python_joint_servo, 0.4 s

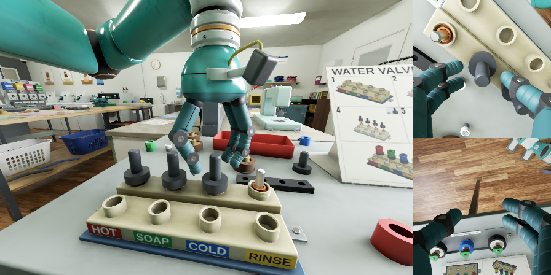R joints 102 89 -65 116 115 -101 -68, 361 -292 242, 1 0 -100, -52 86 0, 49, tips 0 -34 146, 12 33 147, -12 33 147. L joints 69 70 -46 135 -85 99 -115, 314 202 93, 0 -2 -100, -97 26 0, 45, tips 0 32 145, 12 -31 146, -12 -30 146. Torso joints 483. Base. Camera 172 68 186, 66 70 -28, 73 -68 0
right.servo_j([1.776, 1.553, -1.138, 2.026, 2.013, -1.764, -1.179])
right.gripper.move(0.049)
right.move_thumb(0.000, -0.034, 0.146)
right.move_index(0.012, 0.033, 0.147)
right.move_middle(-0.012, 0.033, 0.147)
left.servo_j([1.197, 1.213, -0.796, 2.357, -1.478, 1.728, -2.015])
left.gripper.move(0.045)
left.move_thumb(0.000, 0.032, 0.145)
left.move_index(0.012, -0.031, 0.146)
left.move_middle(-0.012, -0.030, 0.146)
torso.move(0.483)
base.move(0.000, 0.000, 0.000)

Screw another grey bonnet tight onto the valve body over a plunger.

right.servo_j([1.774, 1.551, -1.140, 2.025, 2.012, -1.762, -1.180])
right.gripper.move(0.050)
right.move_thumb(0.000, -0.035, 0.146)
left.servo_j([1.225, 1.223, -0.834, 2.359, -1.476, 1.709, -1.161])
left.move_index(0.012, -0.031, 0.147)
left.move_middle(-0.012, -0.031, 0.146)
